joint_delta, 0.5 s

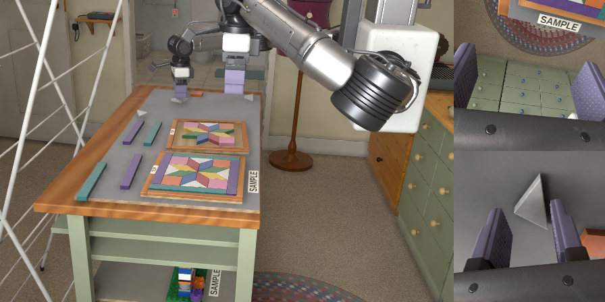R joints 83 46 -87 79 86 -88 18, 609 -332 905, 0 0 -100, 26 -97 0, 40. L joints 115 68 -87 111 110 -111 47, 419 368 1156, 0 0 -100, 0 -100 0, 94. Torso joints 268. Base. Camera 431 1311 1419, 0 -91 -41, -100 -2 5

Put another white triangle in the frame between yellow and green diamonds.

R487496484492496527498500 L499501499501499501500500 T501
